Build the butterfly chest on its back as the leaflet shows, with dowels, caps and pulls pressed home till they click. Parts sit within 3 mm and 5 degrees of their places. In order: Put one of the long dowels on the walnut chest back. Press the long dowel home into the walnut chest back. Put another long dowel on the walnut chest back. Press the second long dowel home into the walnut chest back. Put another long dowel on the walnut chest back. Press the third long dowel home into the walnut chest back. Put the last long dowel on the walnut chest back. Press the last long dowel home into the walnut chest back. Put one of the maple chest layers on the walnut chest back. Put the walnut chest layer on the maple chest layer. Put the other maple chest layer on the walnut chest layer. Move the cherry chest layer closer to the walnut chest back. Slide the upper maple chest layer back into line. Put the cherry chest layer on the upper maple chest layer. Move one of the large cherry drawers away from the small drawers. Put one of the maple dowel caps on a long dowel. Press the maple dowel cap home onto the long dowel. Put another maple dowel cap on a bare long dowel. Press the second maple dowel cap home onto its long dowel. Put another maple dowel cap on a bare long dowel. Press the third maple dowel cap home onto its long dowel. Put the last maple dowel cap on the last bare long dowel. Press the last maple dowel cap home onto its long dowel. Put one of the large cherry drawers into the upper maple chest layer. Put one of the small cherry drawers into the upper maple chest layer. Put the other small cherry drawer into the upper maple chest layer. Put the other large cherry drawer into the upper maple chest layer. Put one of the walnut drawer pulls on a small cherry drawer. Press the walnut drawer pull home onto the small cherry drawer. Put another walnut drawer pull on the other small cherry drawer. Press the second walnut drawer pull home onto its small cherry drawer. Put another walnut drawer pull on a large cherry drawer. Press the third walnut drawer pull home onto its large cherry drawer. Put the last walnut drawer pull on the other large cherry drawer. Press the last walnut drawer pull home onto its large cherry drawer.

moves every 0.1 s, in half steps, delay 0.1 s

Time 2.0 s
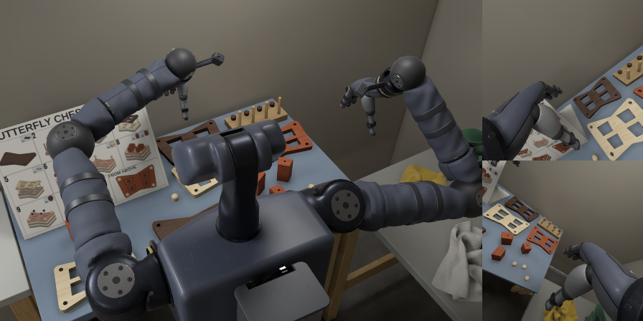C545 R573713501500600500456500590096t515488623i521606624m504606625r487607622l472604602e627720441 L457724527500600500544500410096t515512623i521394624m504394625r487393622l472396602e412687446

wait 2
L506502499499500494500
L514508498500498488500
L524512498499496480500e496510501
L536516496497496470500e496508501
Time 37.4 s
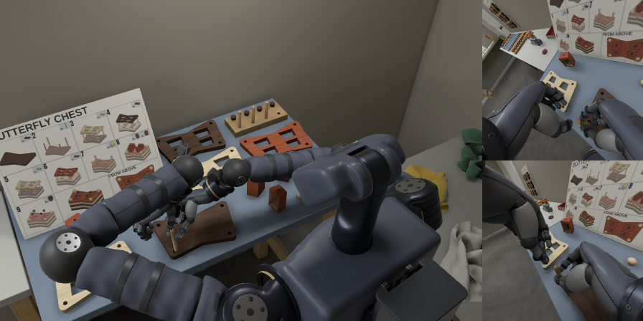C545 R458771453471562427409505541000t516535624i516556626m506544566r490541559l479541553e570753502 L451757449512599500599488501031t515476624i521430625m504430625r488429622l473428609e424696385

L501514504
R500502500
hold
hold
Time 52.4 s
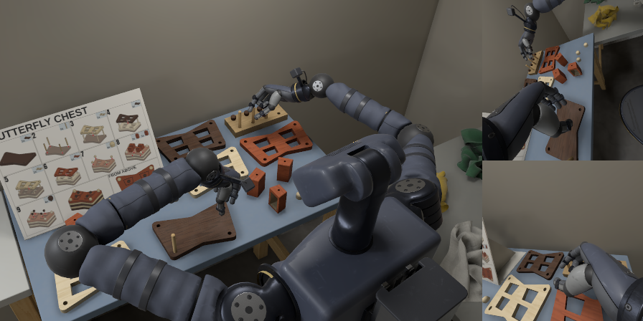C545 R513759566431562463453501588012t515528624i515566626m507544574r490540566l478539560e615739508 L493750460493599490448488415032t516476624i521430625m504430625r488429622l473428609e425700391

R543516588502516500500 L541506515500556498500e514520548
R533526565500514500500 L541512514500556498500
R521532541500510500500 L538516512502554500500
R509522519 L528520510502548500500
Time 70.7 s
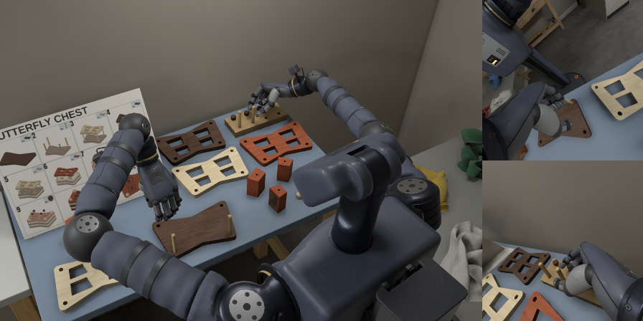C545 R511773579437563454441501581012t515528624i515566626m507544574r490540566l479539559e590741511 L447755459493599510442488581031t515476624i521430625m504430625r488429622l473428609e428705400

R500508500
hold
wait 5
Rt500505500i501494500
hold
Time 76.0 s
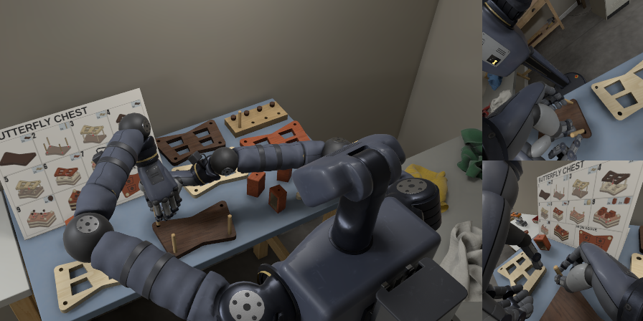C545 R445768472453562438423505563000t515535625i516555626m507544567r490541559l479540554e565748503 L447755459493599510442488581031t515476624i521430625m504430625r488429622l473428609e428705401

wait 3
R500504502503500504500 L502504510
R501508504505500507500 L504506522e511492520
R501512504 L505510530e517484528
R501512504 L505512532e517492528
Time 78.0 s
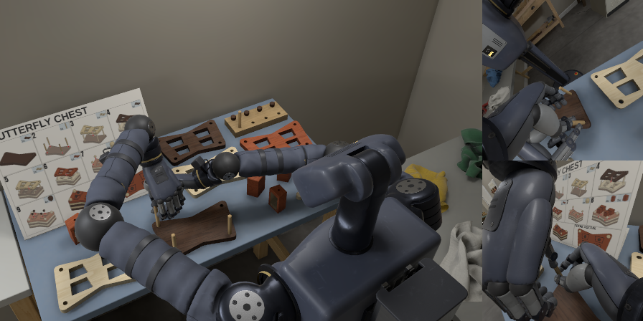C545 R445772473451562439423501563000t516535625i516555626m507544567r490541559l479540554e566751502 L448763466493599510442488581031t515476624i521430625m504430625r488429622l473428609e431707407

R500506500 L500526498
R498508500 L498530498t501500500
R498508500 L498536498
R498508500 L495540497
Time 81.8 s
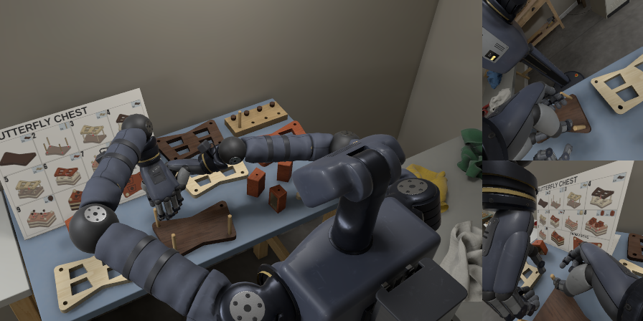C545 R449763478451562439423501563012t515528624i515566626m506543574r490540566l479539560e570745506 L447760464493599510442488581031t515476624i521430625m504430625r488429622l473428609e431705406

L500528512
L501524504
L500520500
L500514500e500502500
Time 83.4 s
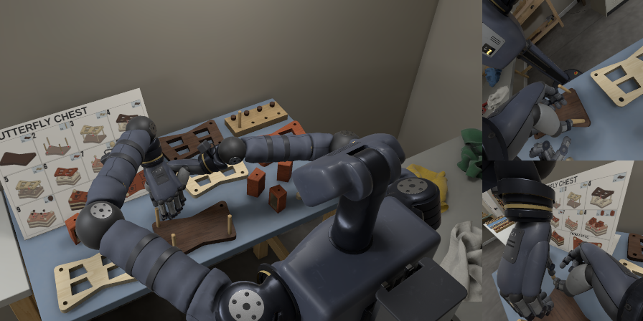C545 R449763478451562439423501563012t515528624i515566626m506543574r490540566l479539560e570745506 L448762466493599510442488581032t516476625i521430625m504430625r488429622l473428609e431705407

L496462462t499500499
L494470464
L497484480
L499494494
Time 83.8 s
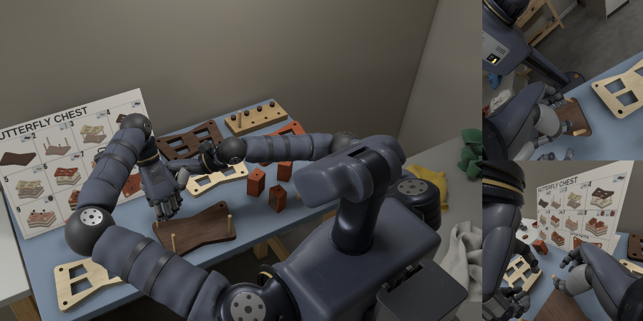C545 R449763478451562439423501563012t515528624i515566626m506543574r490540566l479539560e570745506 L447755459493599510442488581031t515476624i521430625m504430625r488429622l473428609e429701401

hold
hold
hold
hold
L501510508
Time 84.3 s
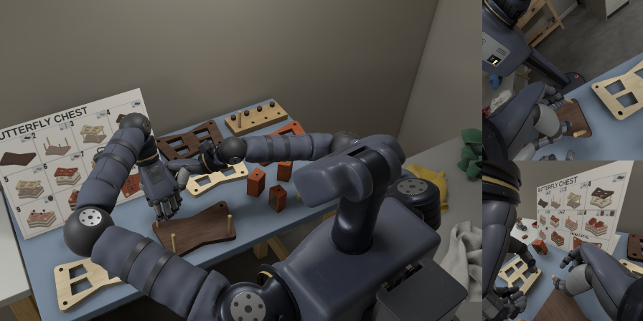C545 R449763478451562439423501563012t515528624i515566626m506543574r490540566l479539560e570745506 L447755459493599510442488581032t515476624i521430625m504430625r488429622l473428609e429701401

L503518516
L506522523
L506524525
L504528524
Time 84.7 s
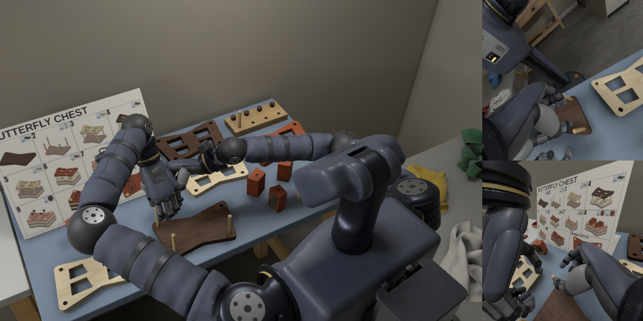C545 R449763478451562439423501563012t515528624i515566626m506543574r490540566l479539560e570745506 L448759463493599510442488581032t515476624i521430625m504430625r488429622l473428609e430704405

L503528520
L502526512
L503522506
L500518500e500502502
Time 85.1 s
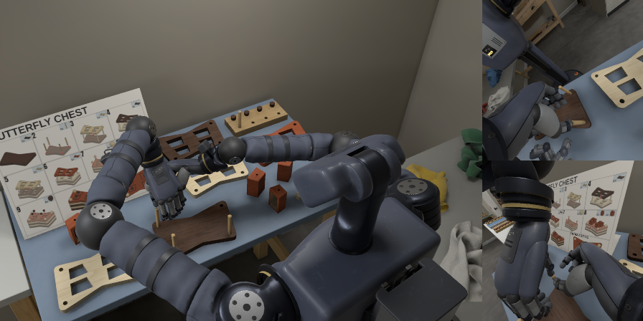C545 R449763478451562439423501563012t515528624i515566626m506543574r490540566l479539560e570745506 L448765467493599510442488581032t515476624i521430625m504430625r488429622l473428609e432707408

L500514498
L500512498
L495510497t501499501
hold
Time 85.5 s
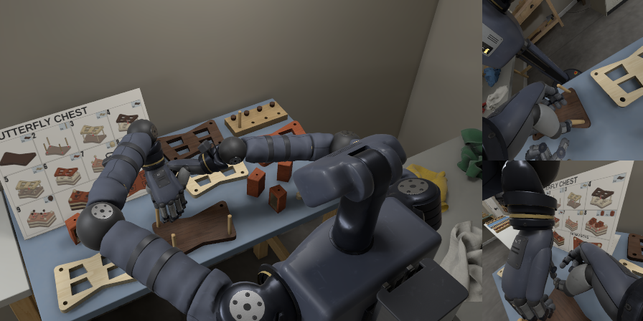C545 R449763478451562439423501563012t515528624i515566626m506543574r490540566l479539560e570745506 L449766467493599511442487581032t514477624i521430625m504430625r488429622l473428609e431707408

L493510497
Lt502499501
Lt503499501
hold
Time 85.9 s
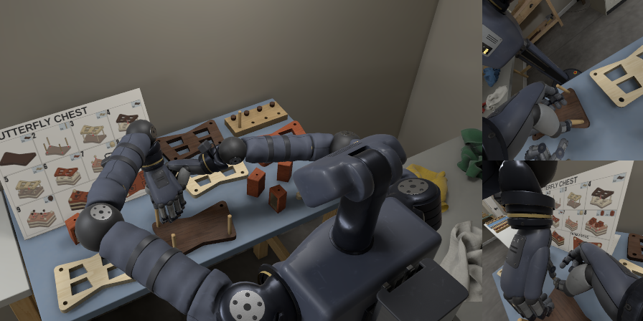C545 R449763478451562439423501563012t515528624i515566626m506543574r490540566l479539560e570745506 L448766466493599511442487581032t514476625i521430625m504430625r488429622l473428609e431706407

hold
L498494498
L499476496t503500500
L498462486
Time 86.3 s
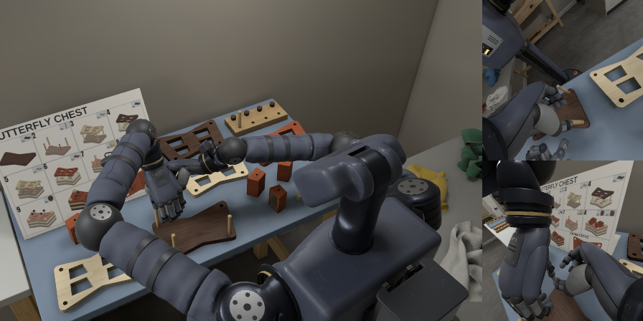C545 R449763478451562439423501563012t515528624i515566626m506543574r490540566l479539560e570745506 L448764466493599510442487581031t516476625i521430625m504430625r488429622l473428609e431706407

L497456472t499500499
L496460464e487478468
L496468466e489478469
L497484480
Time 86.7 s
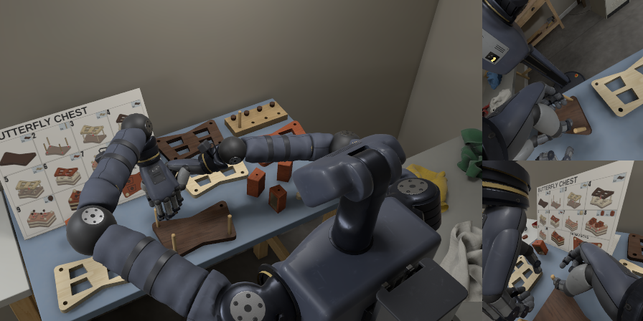C545 R449763478451562439423501563012t515528624i515566626m506543574r490540566l479539560e570745506 L447756460493599510442487581031t516476624i521430625m504430625r488429622l473428609e429701401

L499496494
L500500500
hold
hold
R508488513500502500500 L515484506500496500500
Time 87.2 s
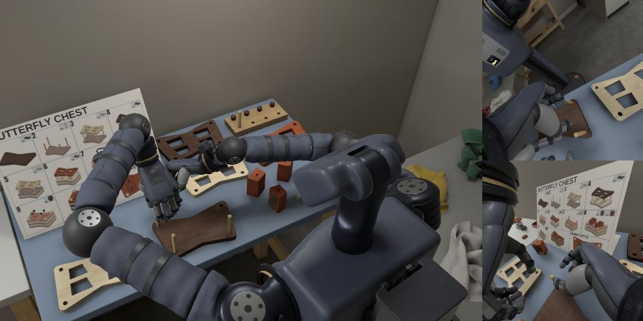C545 R449763478451562439423501563012t515528624i515566626m506543574r490540566l479539560e570745506 L447755459493599510442488581031t515476624i521430625m504430625r488429622l473428609e428701400

R518476534 L531470513500492500500
R532478560500504500500 L557470525500490500500
R545490578500506500500 L579480534500488500500e525484540
R551496589500508500500 L589488538500486500500e530484546
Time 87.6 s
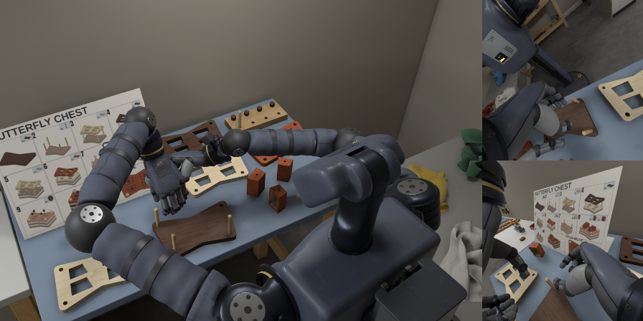C545 R453759487449562440424501565012t515528624i515566626m506543574r490540566l479539560e578742509 L455750462493599509437488577031t515476624i521430625m504430625r488429622l473428609e432698405

R552498593500508500500 L592494540500486500500e532492547
R550500593500506500500 L592500540500486498500e534498549
R550500593500506500500 L590502540500486498500e536500549
R552500593500508500500 L589508538502486500500e536504547
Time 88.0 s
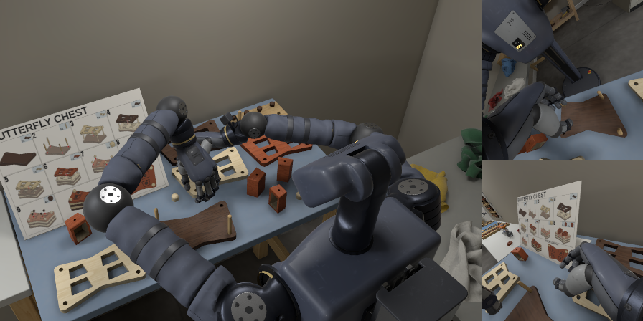C545 R464759507446562443428501569012t515528624i515566626m506543574r490540566l479539560e589740511 L475749471492599508430489570031t515476624i521430625m504430625r488429622l473428609e439697416

R552500593500508502500 L585516537502488500500e538506546
R552500593500506500500 L565526528500490500500e530508534
R550500593500506500500 L541530517500492498500
R550502591502508500500 L517522507
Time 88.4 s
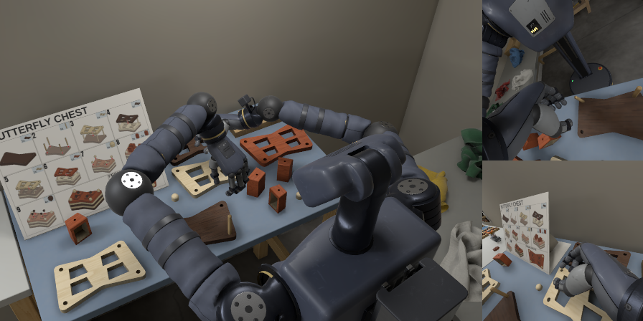C545 R476759527443562446431501573012t515528624i515566626m506543574r490540566l479539560e596740511 L491753478490599507424488564031t515476624i521430625m504430625r488429622l473428609e446699424

R550502591502508500500 L504508501502498500500
R550500593500508500500
R552500593500508500500
R552500593500508500500e496492503
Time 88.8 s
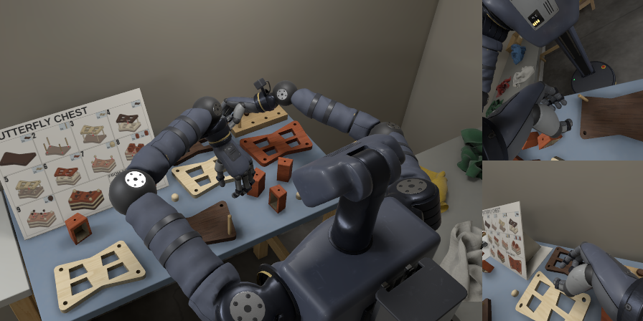C545 R487759547440562449436500577012t515528624i515566626m506543574r490540566l479539560e598741510 L493755478491599508423488562031t515476624i521430625m504430625r488429622l473428609e446699424

R550500591500506500500e488486504
R547506586502506500500
R541512576502506500500
R529528554500506500500
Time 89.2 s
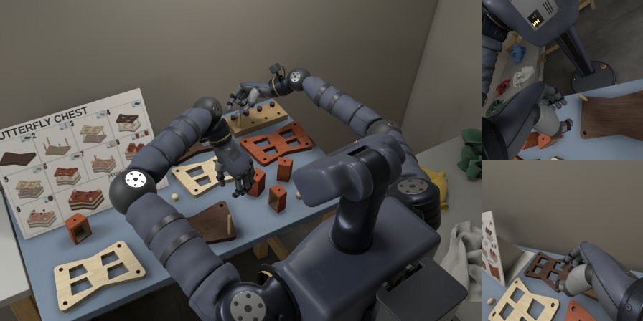C545 R497760567437562453439500580012t515528624i515566626m506543574r490540566l479539560e594739511 L493755478491599508423488563031t515476624i521430625m504430625r488429622l473428609e446699424

R515536532500506500500
R506528511
hold
hold
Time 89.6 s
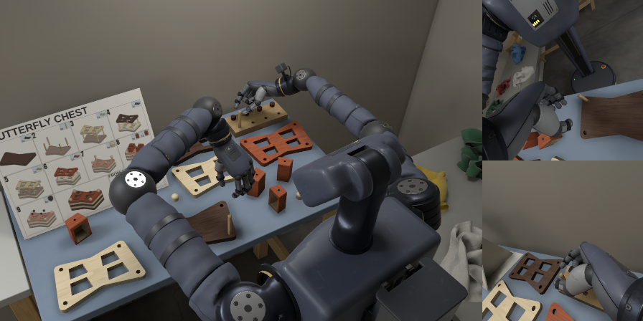C545 R500766573436562454442500581012t515528624i515566626m506543574r490540566l479539560e592740511 L492755479491599508423488563031t515476624i521430625m504430625r488429622l473428609e446699424

hold
R500500500
hold
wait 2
R500510500
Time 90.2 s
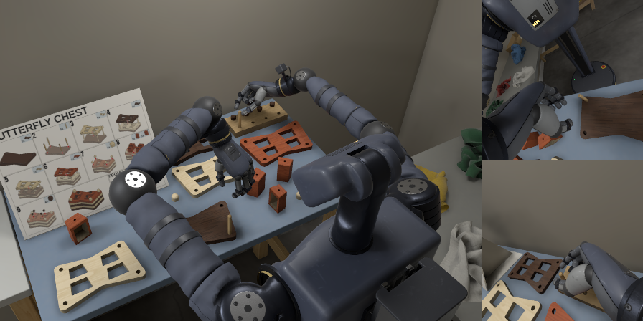C545 R500766573436562454442500581012t515528624i515566626m506543574r490540566l479539560e592740511 L493755478491599508423488563031t515476624i521430625m504430625r488429622l473428609e446699424

R500524502502500498500
R500530502
R498528500
R500522500
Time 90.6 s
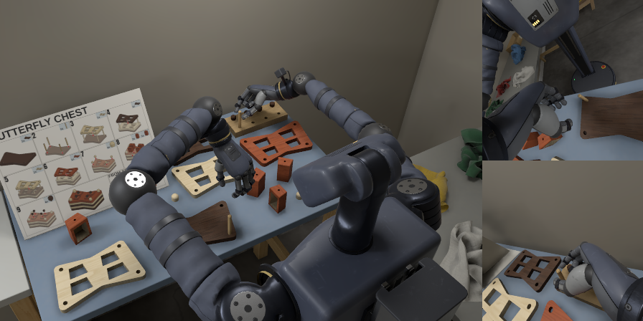C545 R500771573437563455442500581012t515528624i515566626m506543574r490540566l479539560e591742510 L493755478491599508423488563031t515476624i521430625m504430625r488429622l473428609e446699424

R500518500
hold
hold
hold
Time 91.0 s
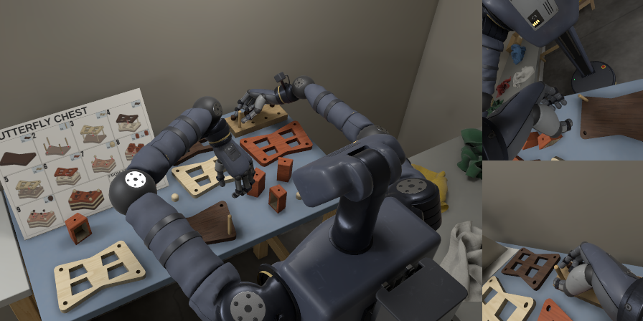C545 R500773573437563455442500581012t515528624i515566626m506543574r490540566l479539560e590743510 L493755478491599508423488563031t515476624i521430625m504430625r488429622l473428609e446699424

hold
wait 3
R500474500 L498498500
R502448502
R512442510500508500500 L498498500
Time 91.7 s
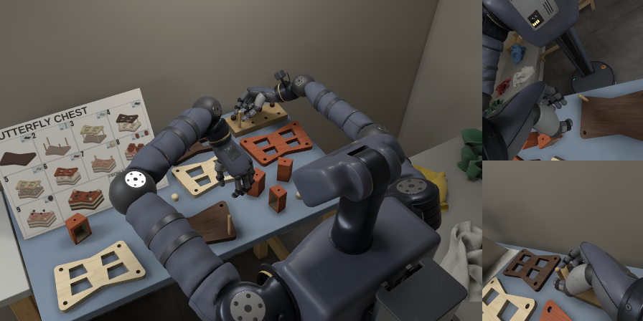C545 R500768573437563455442500581012t515528624i515566626m506543574r490540566l479539560e591741511 L492755479491599508423488563031t515476624i521430625m504430625r488429622l473428609e446699424

R524454522498518500500
R541466542498526500500e539478506
R555478560500532500500
R562488569500534500500
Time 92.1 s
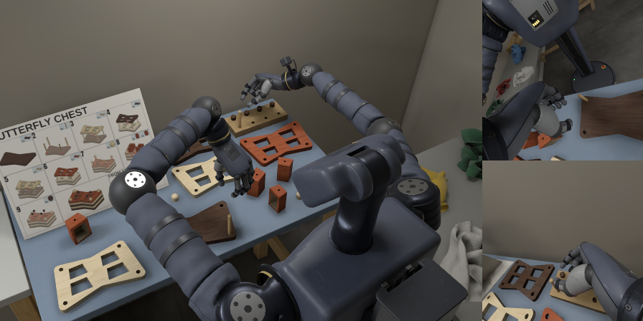C545 R508760582430563467457500590012t515528624i515566626m506543574r490540566l479539560e599737511 L492755479491599508423488563031t515476624i521430625m504430625r488429622l473428609e446699424

R560496567500534500500
R557504565500534500500
R553512560500532502500
R540524544500526502500
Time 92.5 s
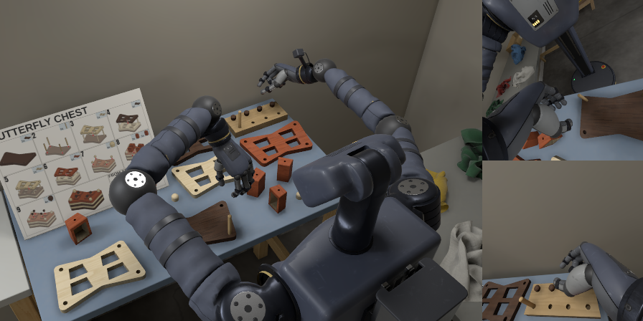C545 R520761597423562485481500598012t515528624i515566626m506543574r490540566l479539560e602736511 L492755479491599508423488563031t515476624i521430625m504430625r488429622l473428609e446699424

R525532526500520500500
R510522511
hold
hold
